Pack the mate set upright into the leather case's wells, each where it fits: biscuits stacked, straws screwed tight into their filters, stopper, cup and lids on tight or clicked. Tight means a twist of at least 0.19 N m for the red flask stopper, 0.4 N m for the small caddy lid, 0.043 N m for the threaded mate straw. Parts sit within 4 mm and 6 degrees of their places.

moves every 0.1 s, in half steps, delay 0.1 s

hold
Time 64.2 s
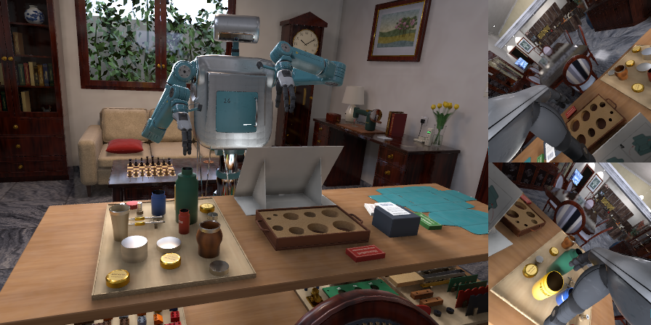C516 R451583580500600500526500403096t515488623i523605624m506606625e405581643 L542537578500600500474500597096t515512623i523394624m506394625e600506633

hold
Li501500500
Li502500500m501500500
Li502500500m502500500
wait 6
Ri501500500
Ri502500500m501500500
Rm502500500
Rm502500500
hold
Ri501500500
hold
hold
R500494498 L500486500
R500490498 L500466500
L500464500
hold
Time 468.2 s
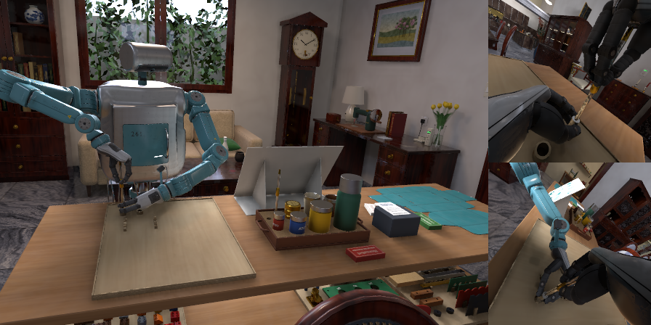C516 R399606545499600500598501479003t515536624i524555626m506553625e309531551 L400632545410542514515500599010t515466624i524442625m507440625e477602627

R500502500500572500500e503552487 Le505496496
R500502500500590500500
R500502500500606500500
R500502500500614500500
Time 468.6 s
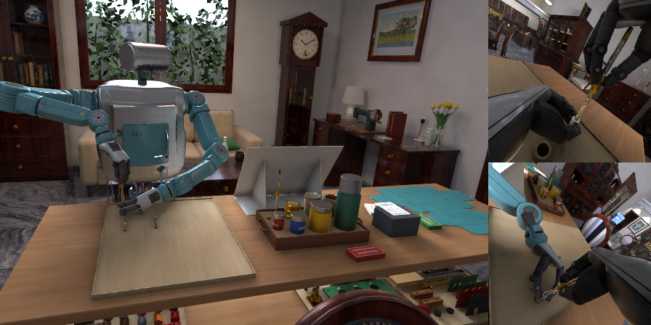C516 R399606545500600501571501429003t515536624i524555626m507553625e310539549 L400632545410542514515500599010t515466624i524442625m507441625e478602626

R501502502500616500500e617502472
R500502500498618501500
R500502503500616503500e620500490
R500502503501616504500e616470504
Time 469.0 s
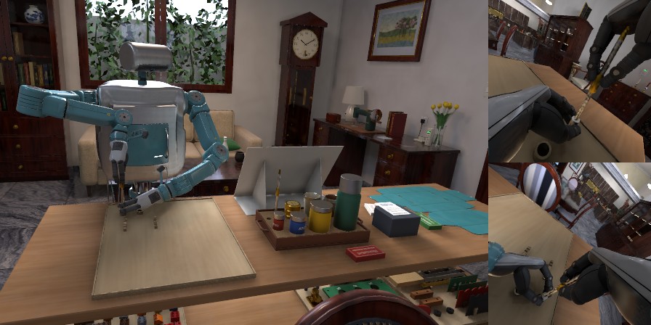C516 R399607545501600500496500400003t515536624i524555626m507553625e331541544 L401632545410542514515500599010t515466624i524442625m507441625e478602626

R500502503501612504500e609444517
R501502502500598503500e586452520
R501502502500576503500t502509497i498493497m500498499e557472516
R498500501501542502500t500502500i500498500m500499500
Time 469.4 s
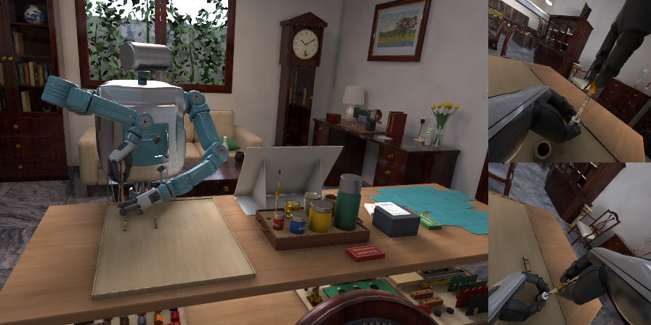C516 R400607545501600500430500429003t515536624i524555626m507553625e352533546 L401632545410542514515500599010t515466624i524442625m507441625e477602626

Rt500499500i500501500m500501500
Rt500499500i500501500m500502500
Rt500498500i499502500m500502500
Rt500498500i499502500m500503500
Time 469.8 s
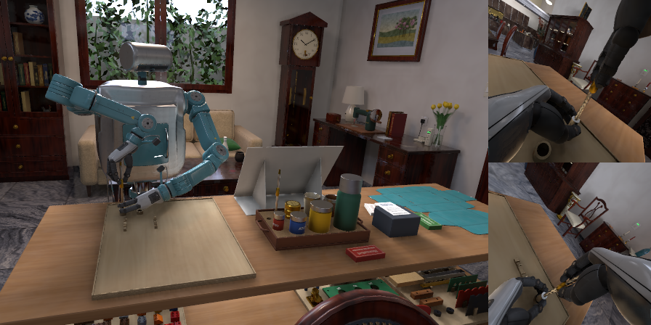C516 R399607545500600500422500438007t515534625i524558627m507554625e355531547 L400632545410542514515500599010t515466624i524442625m507441625e477602627

Rt500494499i500509499m500509500
Ri500507499
Rt500497500i500504499
Rt500500501
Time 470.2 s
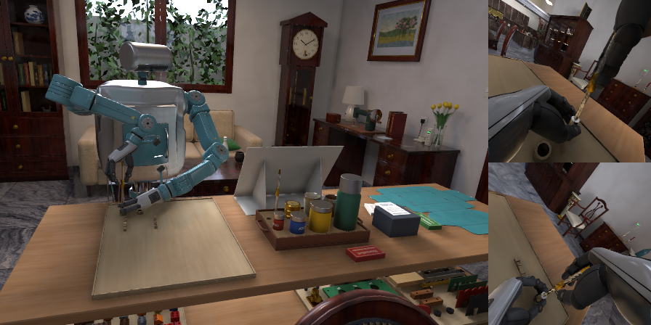C516 R399607545500600501422500437020t515529624i524565626m507562625e355531547 L401632545410542514515500599010t515466624i524442625m507441625e478602626

hold
R502500499
R502500499500492500500
R502500499500466500500t500501499
R499500498499436498500e473480501
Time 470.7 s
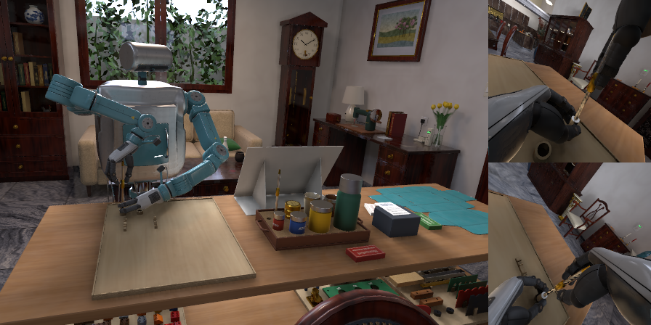C516 R400607545500600501425500434020t515529625i524564625m507564625e355531547 L401632545410542514515500599010t515466624i524442625m507441625e477602627

R497500500499410498500
R498500501500396500500
R498500501500390500500e415484500
R500500500500388500500
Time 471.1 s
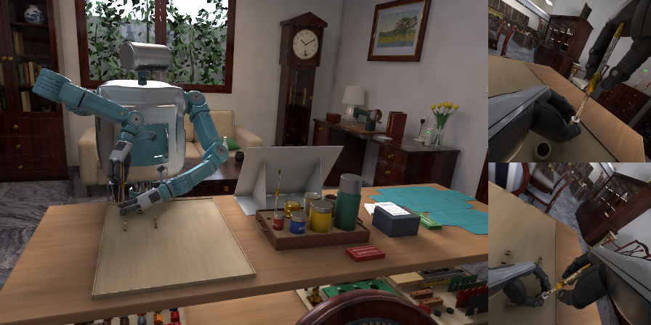C516 R399607545500600500481500402019t515530624i524564625m507564625e345528546 L401632545410542514515500599010t515466624i524442625m507441625e478602627

R500500500502388499500e385500508
R500500500502388499500e376520513
R497498500502388499500
R497500500500394500500
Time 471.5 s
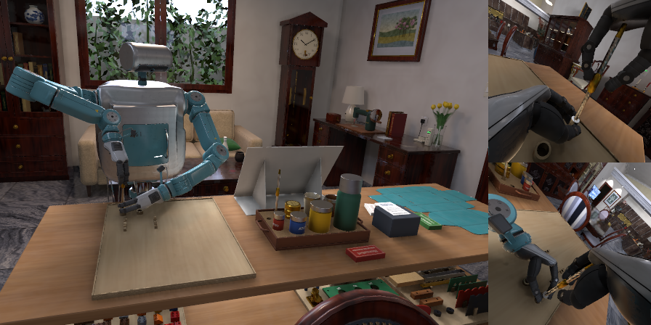C516 R399607545499600500558501419019t515530624i524564625m507564625e323528548 L400632545410542514515500599010t515466624i524442625m507441625e478602626

R500498497500412497500
R500500497502428499500
R500500497502436499500
R500500497500440500500
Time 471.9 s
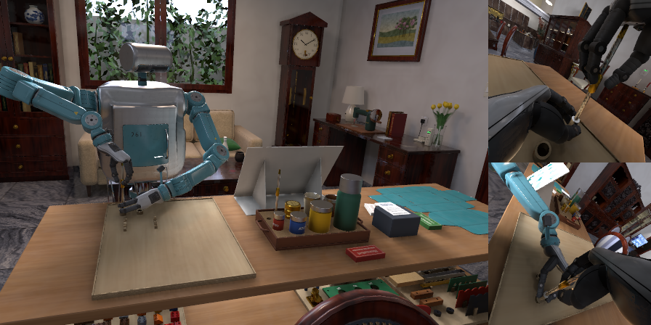C516 R399607545499600500594501467019t515530624i524564625m507564625e311528551 L401632545410542514515500599010t515466624i524442625m507441625e478602626

R500500497499442498500e495514497
R500500497500444500500
R499500498500444500500
R500500500500436500500
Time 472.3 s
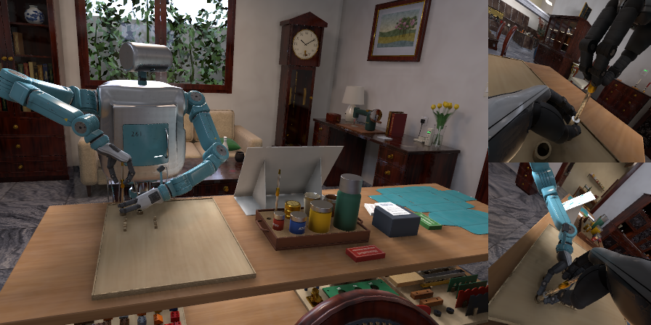C516 R399607545499600500600501507019t515530624i524564625m507564625e310530551 L400632545410542514515500599010t515466624i524442625m507441625e478602627

R500500500500420500500
R500500500500406500500
R501500502502396499500e567534474
R501500502502390499500 Lt501485495m499507497
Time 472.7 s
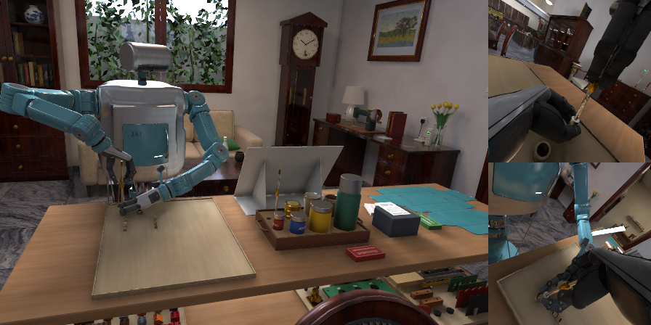C516 R399606545500600500579501561019t515530624i524564625m507564625e314540547 L400632545410542514515500599010t515466624i524442625m507441625e478602626

R503500500500388500500e597512480
R502502499498388501500
R502502499498388501500e603502494
R500502500498388501500
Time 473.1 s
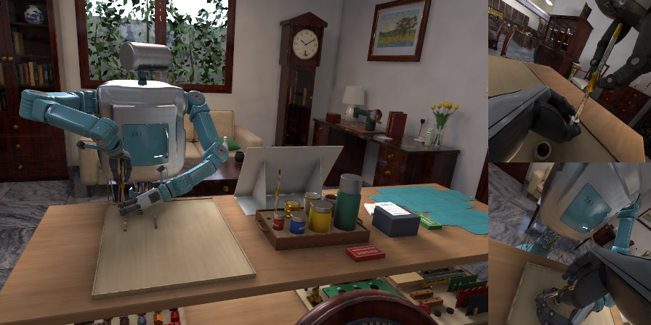C516 R399606545501600501512499599019t515530624i524564625m507564625e333544543 L401632545410542514515500599010t515466624i524442625m506441625e478602626

R500500500497386500500e588494506
R500500500496392501500
R500500497497406503500
R500502497497428503500e538490508
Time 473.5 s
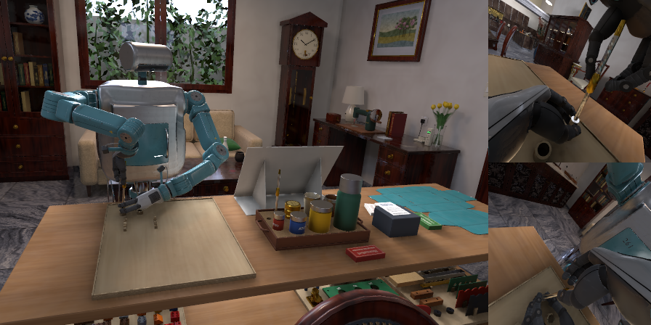C516 R399606545501600501439500579019t515530624i524564625m507564625e350544544 L401632545410542514515500599010t515466624i524443625m506441625e478602627

R500500497496460501500
hold
R499500498498498501500t500500501
hold
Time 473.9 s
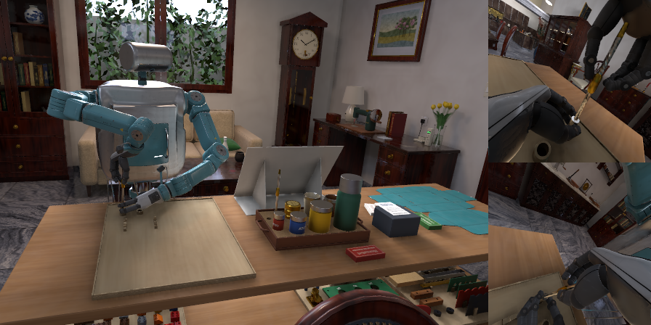C516 R399606545500600500421500561019t515530624i524564625m507564625e355543545 L400632545410542514515500599010t515466624i524443625m506441625e478602627

hold
hold
R506500501m500501500
R511500501t500498499i500502500m500503500
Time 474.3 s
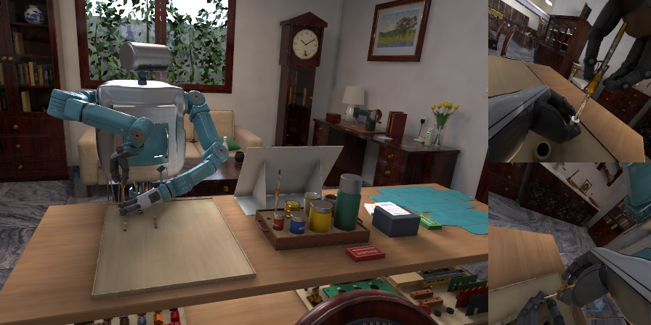C516 R399606545500600500421500561020t515529625i524564625m507564625e355543545 L400632545410542514515500599010t515466624i524442625m506441625e478602627

R510500502t500497499
Ri500502500
Rt500499500
hold
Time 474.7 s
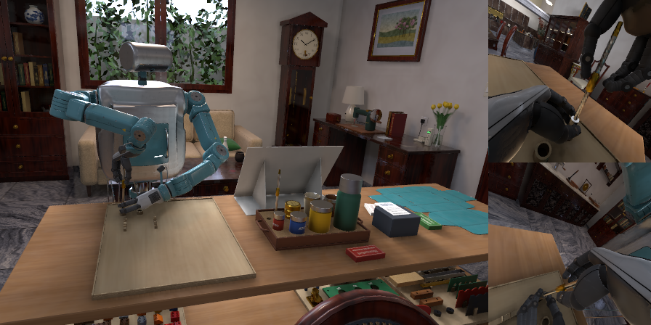C516 R401606545500600500421500561025t515527624i524566625m507566625e357543545 L401632545410542514515500599010t515466624i524442625m506441625e478602626

hold
R503500497
R506500495t500503500i500497500m500498500
R506500495t500505500i500495500m500496500
Rt500505500i500495500
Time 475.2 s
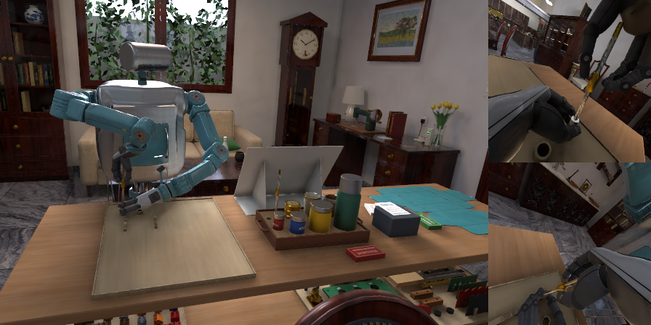C516 R402606545500600500421500561024t515527624i524566625m507566625e358543545 L401632545410542514515500599010t515466624i524442625m506441625e478602626

Rt500504500i500495500m500496500
Rt500504500i500495500m500496500
Rt500504500i500495500m500496500
Rt500504500i500495500m500496500
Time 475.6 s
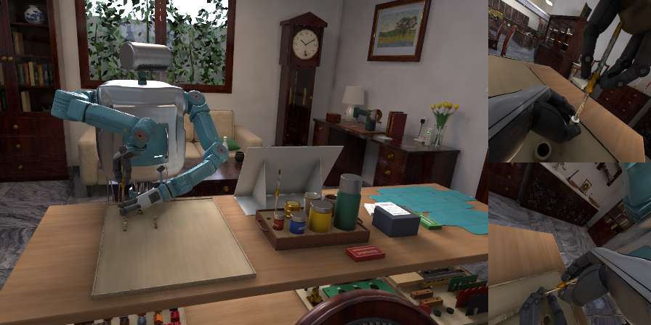C516 R402606544500600500421500561012t515533624i524559626m507561625e358543546 L401632545410542514515500599010t515466624i524442625m506441625e478602626

Rt499500500i500499500m500496500
Rt500499500m500496501
Rm500495500
Rm500495500 Lt500485495
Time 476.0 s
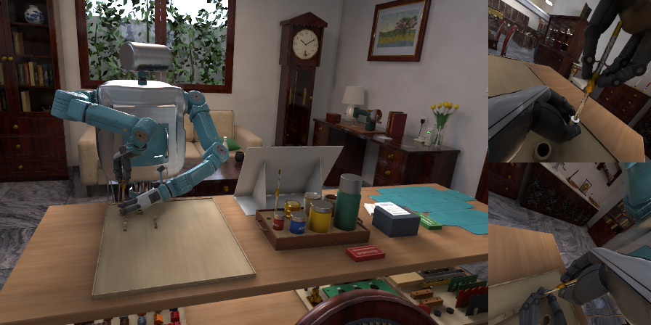C516 R402606544500600500421500561008t515534625i524558626m507556625e358543546 L401632545410542514515500599010t515466624i524442625m506441625e478602626

Rt500505499i499497499m500499499
Rt501510497i499495498m500499498
Rt501509498i499496499
Rt501508498m499497499
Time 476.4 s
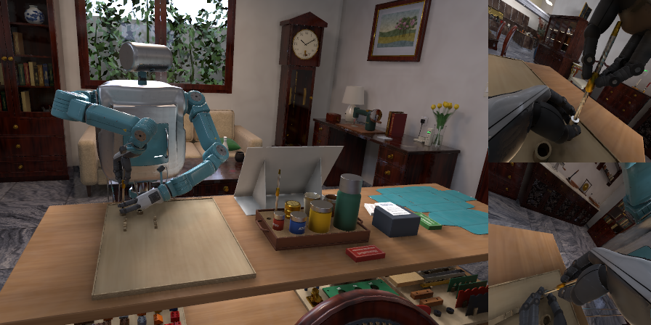C516 R402606544500600500421500561006t515535624i524557625m507554625e358543546 L401632545410542514515500599009t515466624i524442625m506441625e478602626

Rt501509497i499495498m499496498
Ri499494498
Rt500510497i499493498
Rm500498499
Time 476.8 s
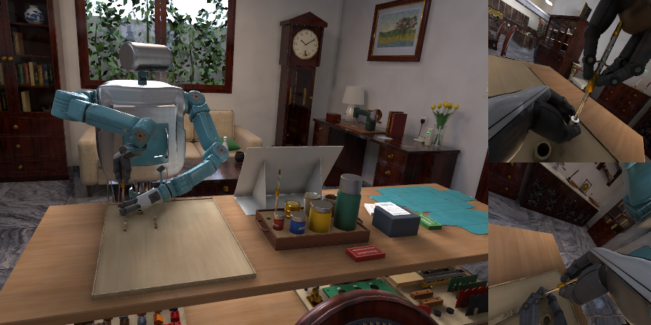C516 R402606544500600500421500561004t515536624i524557626m506553624e358543546 L401632545410542514515500599010t515466624i524442625m506441625e478602626

hold
hold
hold
hold
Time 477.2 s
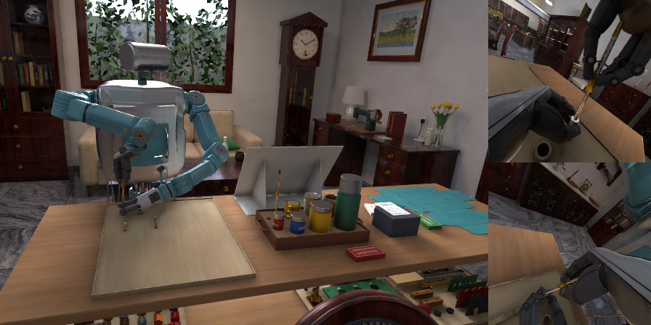C516 R402606544500600500421500561004t515536624i524557626m506553624e358543546 L401632545410542514515500599010t515466624i524442625m506441625e478602626

hold
R500500500500504500500
R497500500500528500500
R497502500499558498500
R496502501500584497500e450504489
R496502501502602499500t503510497i498493497
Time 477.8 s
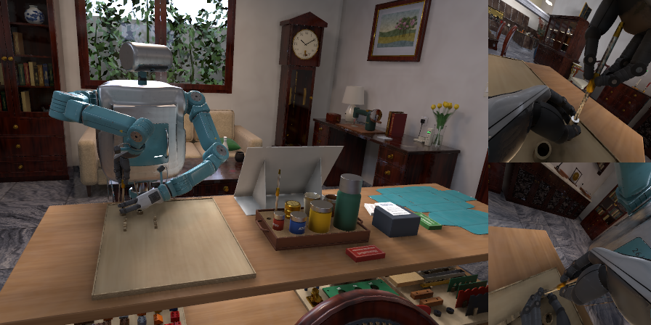C516 R402607544500600499435500576004t514536624i524556626m506553624e355544545 L401632545410542514515500599010t515466624i524442625m506440625e478602626

R494502499500610500500t503511496m500497499e420498490
R494502499500610500500t503513496i498492497m500496499
R494500499502610499500
R494502499502612499500t504513496e394492509
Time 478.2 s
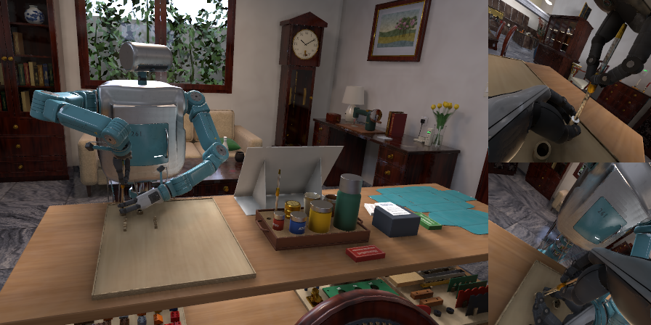C516 R401607544500600499504501600003t514537624i524556625m506553625e339544543 L400632545410542514515500599010t515466624i524442625m506440625e477602627

R494502499502612499500i498491497
R494502502500610500500e405478523
R494502502502604499500
R494502502499596498500e436462526
